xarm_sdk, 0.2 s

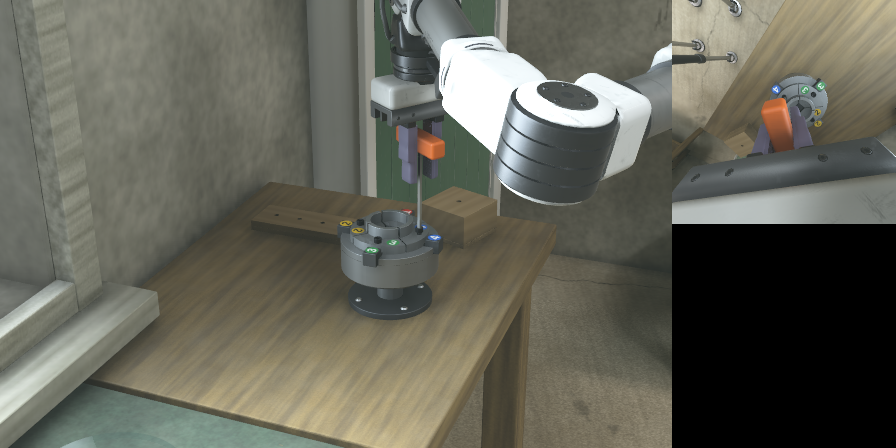R 575 -91 188, 0 0 -100, 88 48 0, 19. Base. Camera 695 1112 687, -1 -90 -43, -100 3 -3
arm.set_servo_cartesian([575.0, -91.3, 188.2, -179.9, 0.1, 118.4])
arm.set_gripper_position(149)
base.move(0.0, 0.0, 0.0)

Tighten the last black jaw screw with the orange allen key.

arm.set_servo_cartesian([574.9, -91.3, 192.7, -179.9, 0.1, 134.9])
arm.set_gripper_position(0)
base.move(-0.1, 0.0, 0.0)
